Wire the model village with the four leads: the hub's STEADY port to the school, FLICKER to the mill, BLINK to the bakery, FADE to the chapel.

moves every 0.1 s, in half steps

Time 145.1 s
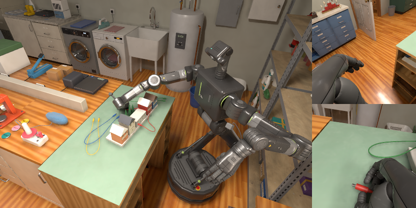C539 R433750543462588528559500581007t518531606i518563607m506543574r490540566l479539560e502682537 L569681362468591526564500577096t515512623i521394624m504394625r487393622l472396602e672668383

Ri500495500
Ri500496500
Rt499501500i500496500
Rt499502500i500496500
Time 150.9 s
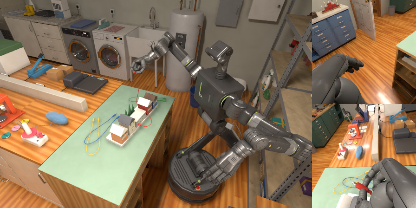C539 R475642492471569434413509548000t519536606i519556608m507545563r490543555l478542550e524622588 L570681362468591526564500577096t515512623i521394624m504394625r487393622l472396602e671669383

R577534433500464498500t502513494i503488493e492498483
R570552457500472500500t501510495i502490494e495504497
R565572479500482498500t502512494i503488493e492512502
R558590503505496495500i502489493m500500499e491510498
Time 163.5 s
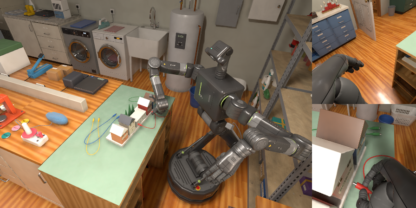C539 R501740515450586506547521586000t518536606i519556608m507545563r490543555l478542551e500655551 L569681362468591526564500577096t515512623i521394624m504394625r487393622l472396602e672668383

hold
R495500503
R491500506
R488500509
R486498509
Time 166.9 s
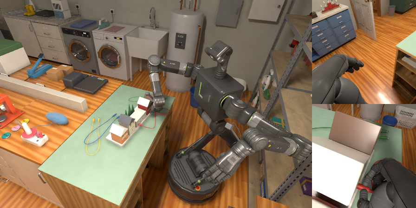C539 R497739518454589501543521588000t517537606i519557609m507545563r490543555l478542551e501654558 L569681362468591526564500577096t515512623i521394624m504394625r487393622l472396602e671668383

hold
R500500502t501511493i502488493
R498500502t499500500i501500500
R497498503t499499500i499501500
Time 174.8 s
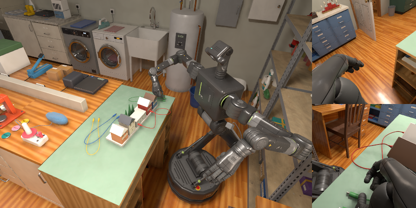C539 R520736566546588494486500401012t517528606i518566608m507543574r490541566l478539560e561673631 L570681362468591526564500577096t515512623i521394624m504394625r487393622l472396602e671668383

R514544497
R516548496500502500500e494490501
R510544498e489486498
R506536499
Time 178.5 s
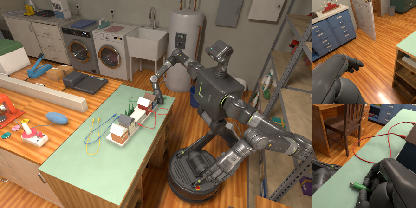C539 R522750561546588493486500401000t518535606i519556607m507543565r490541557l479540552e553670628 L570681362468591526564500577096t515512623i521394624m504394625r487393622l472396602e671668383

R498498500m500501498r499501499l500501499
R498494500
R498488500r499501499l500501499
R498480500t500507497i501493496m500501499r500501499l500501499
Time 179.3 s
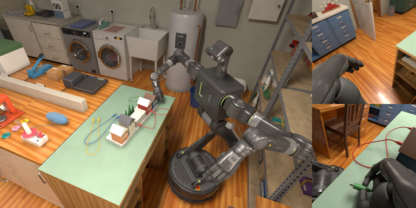C539 R522743561546589493486500401001t518535606i519556608m507545562r490543556l478542550e557670630 L570681362468591526564500577096t515512623i521394624m504394625r487393622l472396602e672668383

R500490498500500498500
R500496500
hold
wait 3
R498500498
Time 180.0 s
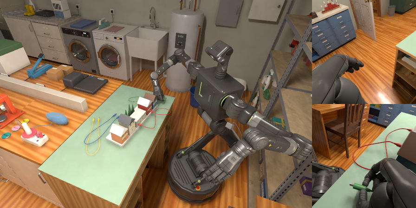C539 R523742561547588493486500401001t518535606i519556608m507545562r490543556l478542550e557670630 L570681362468591526564500577096t515512623i521394624m504394625r487393622l472396602e671668383

R495500497
hold
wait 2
Lt501499500i500499500
Lt524485503i501491496m500495499r500499500
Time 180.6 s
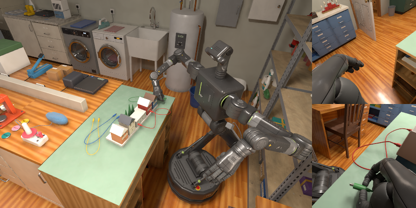C539 R522742561547588493486500401001t518535606i519556608m507545562r490543556l478542550e557670630 L570681362468591526564500577096t515512623i521394624m504394625r487393622l472396602e671668383

Lt552455494i503480490m500483497r499490497l499497498
Lt558427475i505465476m500470490r497479491l496495496
Lt529412457i505469475m500463481r496475486l491488490
Lt493427458i503483484m500476486r496475482l489482483
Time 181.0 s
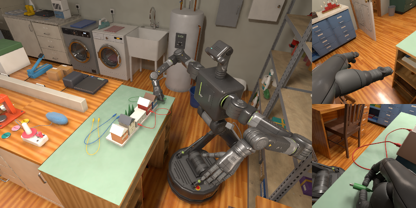C539 R522742561547588493486500401001t518535606i519556608m507545562r490543556l478542550e557670630 L570681362468591526563500577064t580441601i526362604m504363615r485373613l468392600e671668383

Lt479457475i501495494m501488490r498484486
Lt484483491i500501501m501494494r499495495l497495495
Lt494499501i495515514m500508506r500504504l499498498
Lt494515510i490545528m499549520r502535519l501513510
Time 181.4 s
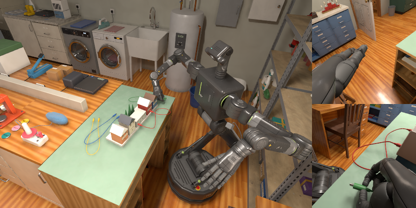C539 R522742561547588493486500401001t518535606i519556608m507545562r490543556l478542550e557670630 L570681362468591526564500577028t560400577i525361602m505351606r483360603l461380589e671668383

Lt487529512i492575526m500593501r505581508l507551515
Lt475541505i496575512m502591462r507592467l515577491
Lt469542494i499547500m502553453r505560447l514565461
Lr503519458l514527456
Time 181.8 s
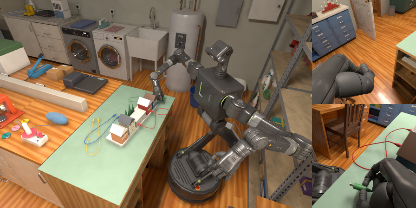C539 R522742561547588493486500401001t518535606i519556608m507545562r490543556l478542550e557670630 L570681362468591526563500577000t535440586i517444627m506455586r490459582l474458584e672668383

Lt487515494i500504499m501502492l505502478
Lt494504498i501504499m500500495r500500496l501500493
R502496500500498500500t501506498i501493496m500500501l500500501 L497500503500502500500t498502499i501504499m500500496l500500498
R511488502500494500500t502509496i502490494r500500501 L491500512498506500500i500503499
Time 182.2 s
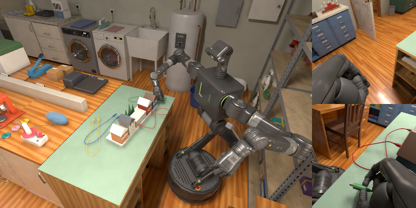C539 R522742561547588493486500401001t518535606i519556608m507545563r490543556l478542551e557670630 L569681362468591526564500577000t522455581i517451625m506456575r490460567l478461561e672668383

R523472503502488502500 L480502527494514499500
R542452503503478503500t501511496i502490494 L466504547490524500500t499500500
R555438498503466505500t501511495i502489493r500500499 L453508566488534501500
R559434489505454505500t502513494i503487492m500500499 L441510583486542501500
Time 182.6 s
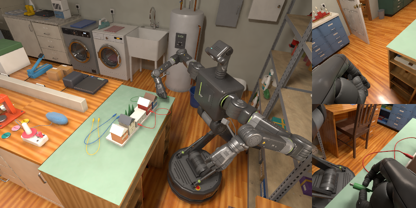C539 R530734561545589501500501400001t518535606i519556608m507545563r490543556l478542551e562670631 L564682371472593525575505566000t521456580i517452624m506456574r490459567l478461560e669668381

R552438474505444505500t502515492i503485490 L435512593482548500500
R535452455505436505500t502518490i504483488 L431510596482550502500
R522466442505430505500t502520488i504482486 L432510598482550502500
R516472435505426503500i505481486 L432512598482550502500
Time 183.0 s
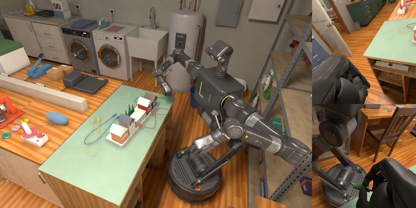C539 R538724554535591522542506410000t518535606i519556608m507545562r490543556l478542551e549668627 L551684391479596521593512536000t521456580i517453624m506456574r490459567l478461560e657666374

R512476434505426503500t502516491i503484489l500500499 L434512597482548502500
R503482434503426503500t502511494i503488492m500500499r500501499 L436510597482548502500
R496490435501426504500t501510495i502489493r500500499 L436510599482548502500
R484498438500428502500t502513493i503487491l501500500 L436510599482550504500
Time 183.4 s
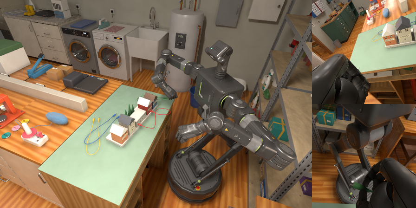C539 R539720542516591539582510443000t518535606i520556608m507545562r490544555l477542550e523664608 L538687410484598514599516501000t521456580i517453624m506456574r490459567l478461560e636665366

R477504442500428500500t502515492i503485490m500500501 L436510597485548507500e390490486
R471506445500428500500t502518489i500483487r500500501 L438510596488548511500
R470508451498428502500t503520488i504482486e441492386 L438510598491548514500
R474512467499428504500t503521487i505480485e459492401 L441512600493550516500
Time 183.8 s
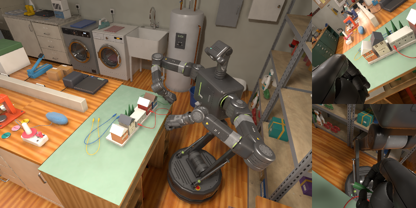C539 R533721532497591542598510484000t518535606i519555608m507545562r490543556l478542550e506662584 L527689427483598510593519470000t521456580i517453624m506456574r490459567l478461560e613664365

R476514483499428506500 L442510597494550518500
R479514497500428508500t503517490i504484488m500500499r500500499 L442508595494548520500
R481518506500428508500t502512494i503487492l500500499e488482449 L440512598494548520500
R480518513500428510500t501510495i502490494e494464454 L440510598494548518500
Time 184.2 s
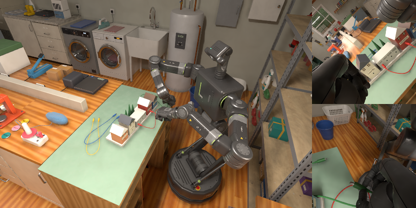C539 R527724528474590534593514534000t518535606i519555608m507545562r490543556l478542551e502661571 L515692447476596513575527439000t521456580i517453624m506456574r490459567l478461560e593667370

R478518513500428510500i502489493e497454462 L440510598492550518500e400510545
R479520515500432508500t502513493i503487491m500500501l500500501e498472474 L439510594494548518500e405512552
R481522515500438508500t502515492i502485490 L440508596494546520500e406516563
R486530511499452506500t503518490i501483488r499500501 L440510596496542517500e412524565
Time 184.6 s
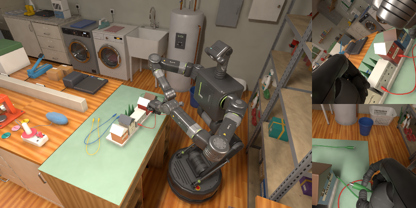C539 R521729530454588514560520577000t518535607i520555608m507545562r490543555l478542550e501655565 L500694469469593518542531415000t521456580i517453624m506456574r490459567l478461560e572670380

R490536509499466504500t503520488i503482486 L440506596497538515500e416522572
R493540506500482502500t502517490i503484489 L439504594499532513500e418520582
R495538505500494502500t502513493i503487492m500500499r500501499l501500499 L443502591500526510500e429522584
R498528502t502510495i502490494 L443502591502524510500e434518589
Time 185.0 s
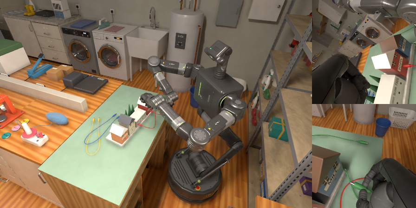C539 R519736531451587506547520586000t518535606i519555608m507545563r489543556l477542551e501660564 L489696486466591524520532407000t521456580i517453624m506456574r490459567l478461560e556674397

R500516502 L446504586502520510500
R502508500 L455518574502516508500
R502500500 L467532555501512506500
L480550531501508504500
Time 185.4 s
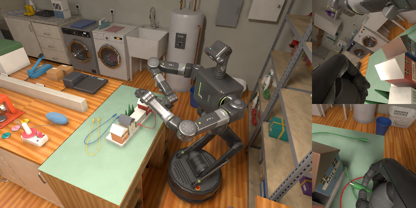C539 R518740532450586506547521586000t519535607i520556608m507545562r490544555l478542550e501661564 L478698503466589529506533406000t521456580i517453624m506456574r490459567l478461560e546678413

L491562512
L498566502
L502558500e507532503
L504542499e506522501
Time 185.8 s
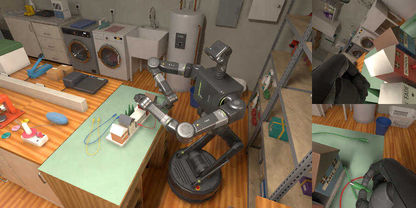C539 R518740531450586506547521586000t519535607i520555608m507545562r490544555l478542550e501661564 L476712507465589531503534406000t521456580i517453624m506456574r490459567l478461560e546686416

L504526499e506514499
Le504508499
hold
hold
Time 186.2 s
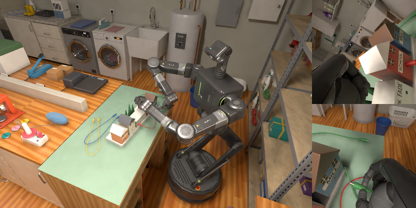C539 R518740532450586506547521586000t519535607i520555608m507545562r490544555l478542550e501661564 L476716507465589531503534406000t521456580i517453624m506456574r490459567l478461560e547688416

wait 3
R506498499 L503498497
R506496499
L503496497
hold
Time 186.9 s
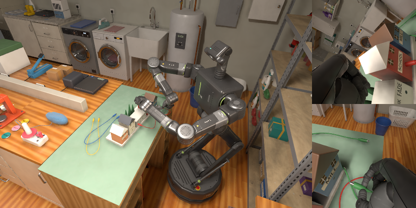C539 R519740532450586506547521586000t519535607i520555608m507545562r490544555l478542550e501661564 L476716506465589531503534406000t521456580i517453624m506456574r490459567l478461560e547688416

hold
hold
L502514498
L502530498
L502542498
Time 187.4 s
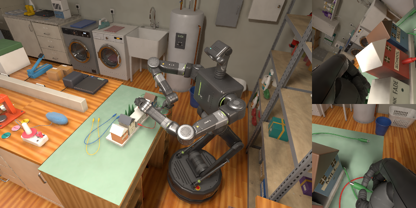C539 R519740532450586506547521586000t519535607i520556608m507545562r490544555l478542550e501661564 L476719506465589531503534406000t521456580i517453624m506456574r490459567l478461560e548690416

L502540498
L503534495
R502498500 L505524493
R493498504497498495500 L505518493
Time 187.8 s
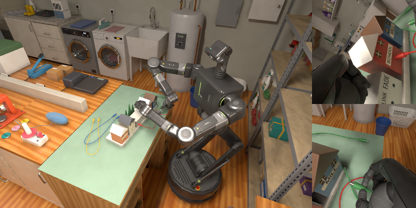C539 R519740532450587506547521586000t519535607i520556609m507545562r490544555l478542550e501661564 L476725505465588531503534406000t521456580i517451625m506456574r490459567l478461560e549694417

R481498508493498489500 L505522493500500500500
R474500514493500485500 L503522495e503506497
R474500514493500487500
R483498508496498491500 Li501503499
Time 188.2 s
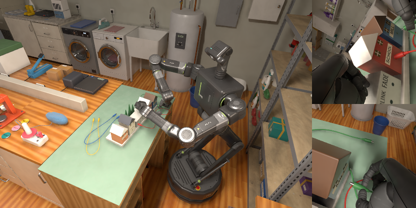C539 R514740534458591501548521585000t519535607i520556609m507545562r490544555l478542550e503660573 L476725505464588532503536407000t521456580i517450625m506456574r490459567l478461560e549694416

R492498502 Li501504499
R500498500500500500500
hold
Li501505499
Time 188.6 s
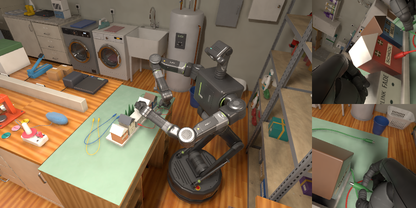C539 R514740534459591501548521585000t519535607i520556609m507545562r490544555l478542550e503660575 L476725505464588532503536407000t521456580i517450625m506456574r490459567l478461560e549694416

hold
R498500500 Li501506498
R492500502 Li501505498
R487498505 Li501506498
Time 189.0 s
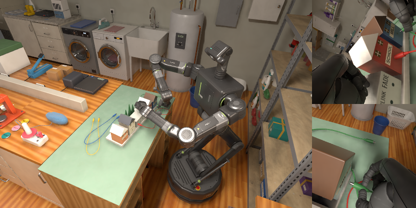C539 R513740534459591501548521585000t519535607i520556609m507545562r490544555l478542550e503660575 L476725505464587532503536407000t521456580i517449625m506456574r490459567l478461560e549694416

R485498505
R487498505
R489496505498500498500 Li501507498
R489494505497500497500 Li501508497
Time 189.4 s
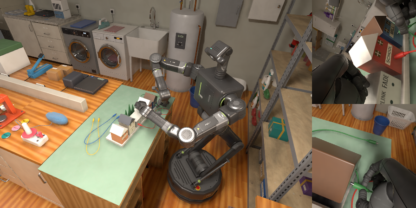C539 R511740536459591501548521585000t519535607i520556609m507545562r490544555l478542550e504659578 L476725505464588532503536407000t521456580i517450625m506456574r490459567l478461560e549694416

R489494505497498495500t502512493i501487491m500500501r500499501l500500501 Li502509497
R488496503t503515492i502485489
Rt504517491i503483488
Rt504519489i503482487
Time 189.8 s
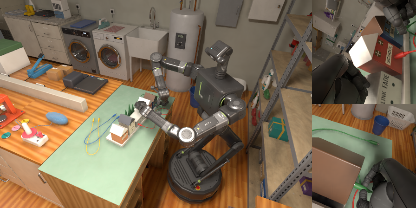C539 R510739536462592499548521585000t518535606i519556608m507545563r490543556l478542551e505659580 L476725505464587532503536407000t521456580i517451625m506456574r490459567l478461560e549694416

Rt505521487i505481485 Li501508497
Rt505521486i505480484
Li501509497
R492498502
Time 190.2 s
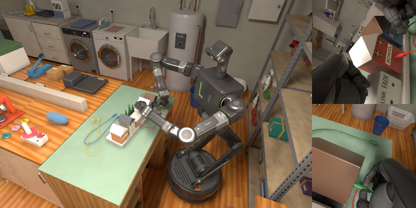C539 R510739536462592499548521585000t518536606i519556608m507545563r490543556l478542551e505659580 L476725505464587532503536407000t521456580i517450625m506456574r490459567l478461560e549694416

R488496503 Li502510496
R484494504 Li502509497
R480494504
R480494504
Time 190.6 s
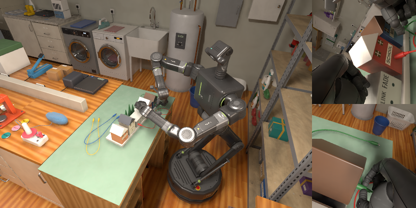C539 R509739536462593499548521585000t518536606i519556608m507545563r490543556l478542551e505658581 L476725505464587532503536407000t521456580i517451625m506456574r490459567l478461560e549694416

R480496504
R482496504 Li501509496
R480496502t503521486
Li502511496
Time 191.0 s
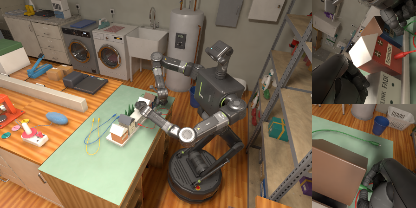C539 R508739537462593499548521585000t517536606i518556608m507545563r490543556l478542551e506658581 L477725505464587532503536407000t521456580i517449625m506456574r490459567l478461560e549694416

Li503514494
hold
Li501512495
R484496502 Li499512495
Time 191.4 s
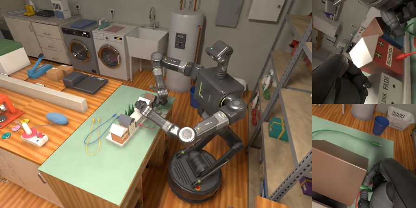C539 R508739537462593499548521585000t516537606i518557609m507545563r490543556l478542551e506658581 L477725506464587533503536407000t521456580i520453624m506456574r490459567l478461560e549694416

R488496501 Li499510496
R496498499
R503500497 Li499509496
R509500496 Li501508496
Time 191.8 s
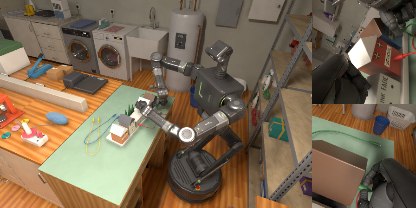C539 R508739537461592499548521585000t517536606i518556609m507545563r490543556l478542551e505659581 L477725506464588532502536407000t521456580i518455623m506456574r490459567l478461560e549694416

R512500497
R510500498t502519487i504481486
Rt503521486i505480485 Li501506497
hold
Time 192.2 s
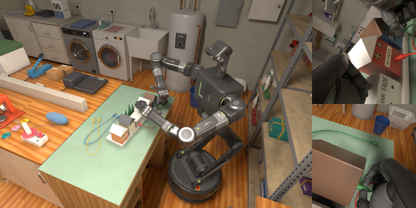C539 R509739537461592499548521585000t518536606i519556608m507545563r490543556l478542551e505659581 L477725506465588533502536407000t521456580i518456623m506456574r490459567l478461560e549694416

hold
R504500499t502517489i504484489 L496514491i500505498
R500500500500500500500t500506497i501494497 L496502491i501506497
Rt500499500i500501500 L496476493i501505497
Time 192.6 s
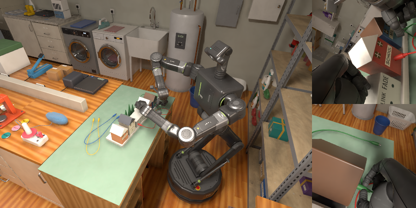C539 R509739537462592499548521585000t517536606i518556608m507545563r490543556l478542551e505659581 L477725505465588532503535406000t521456580i518455623m506456574r490459567l478461560e549694416

R500498500 L498448498i500503499
R502496500t501498500i500502500 L500418502i499497501
R502494502t501497500i500502500 L503406503i499496502e487444497
R506488501t500494500i499506499m500499502r500499501l500499501 L504406499i500498501e488440494
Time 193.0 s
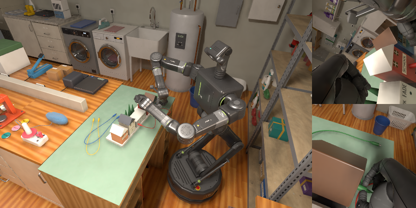C539 R508739537461592499548521585005t518533606i518559609m507545563r490543556l478542551e506659581 L476709506465588531503534406000t521456580i518456623m506456574r490459567l478461560e547686415

R512482497m500499505r500500503l500500503 L508412492500498498500i499496502
R521472495t500499500m500500506r500499504l500499504 L519426475501494496500i500498501
R531462491m500500506r500498507l501498506 L531438458501490494500i500498501
R544448486m499500506e499468488 L545456434500484490500
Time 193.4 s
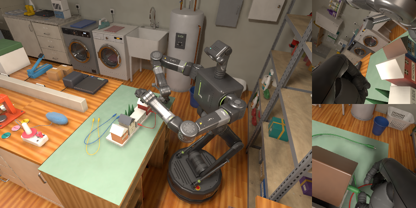C539 R513733536461592498548521585009t518530606i518564608m507544570r490541562l478540556e506656581 L480695500466590529509534406000t521456580i518453624m506456574r490459567l478461560e548677410

R553436482502500500500m499499505r500499504l501500502e498462474 L555468418499480486500
R549420481510500500500m500500502r500500502l501500502e497450460 L561476406500478484500
R536408479516500498500m500500502r500500502e503430448 L563478406500478484500e561474418
R521396477524500497500e516394437 L562478404498476482500e569472425
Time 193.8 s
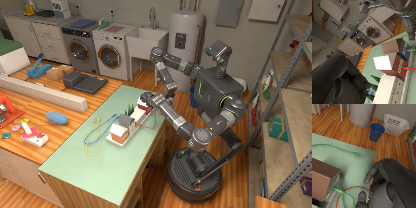C539 R521719533462592503547517586009t518530606i518564608m506544573r490540565l479540559e506646574 L491691483471593525525532409000t521456580i518453624m506456574r490459567l478461560e559671393

R514392478526500496500e533376431 L564476403498476482500e574472428
R510408481524500497500e538394442 L565480405500476482500e579480433
R507432486518500496500e528434463 L564478403500478484500e582480438
R503466493e514472480 L561480406498478484500
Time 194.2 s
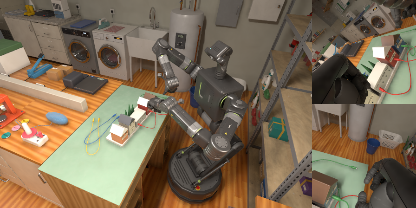C539 R523699529464592518547501588009t518530606i518564608m506544574r490540566l479539559e512625563 L505687461479596520545527415000t521456580i518453624m506456574r490459567l478461560e575666379

R500488500504500499500e503492493 L561478406498478484500
L561478408498478482500
L561480408500476482500
L561482406500476484500
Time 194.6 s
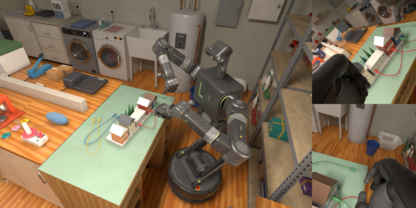C539 R523699530464591519547500588009t518530606i518564608m506544574r490540566l479539559e512624562 L517683442488598517562521424000t521456580i518453624m506456574r490459567l478461560e593664370

L562484404502478483500
L564488403505478485500
L562494404507478484500
R500498502 L562498404507476486500
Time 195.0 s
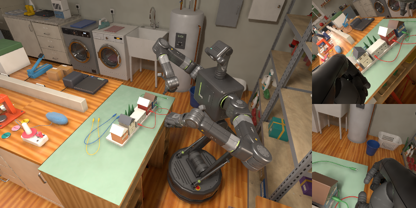C539 R523699529464591519547500588009t518530606i518564608m506544574r490540566l479539559e512624562 L529681424494598519573517434000t521456580i518453624m506456574r490459567l478461560e613665365

L562498402509476486500
L562498404509476486500
L560498404509478486500
L562498404509478486500
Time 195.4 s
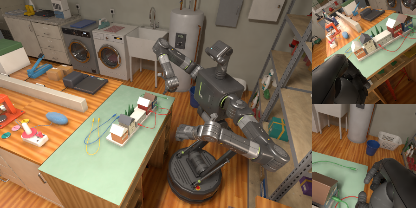C539 R523699529464591519547500588009t518530606i518564608m506544574r490540566l479539559e512624562 L543681402500597526586513450000t521456580i518453624m506456574r490459567l478461560e632666366

L562498402509476486500
L562498402509476486500
L560500404509476486500
L560500404509476486500
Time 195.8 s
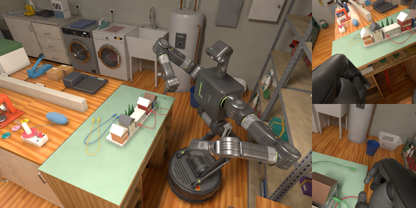C539 R523699529464591519547500588009t518530606i518564608m506544574r490540566l479539559e512624562 L556681382504594533594507467000t521456580i518453624m506456574r490459567l478461560e645665369

L561498406509478486500
L556498413508480488500
L547498426506482490500e515504505
L533498445505486493500e509504502
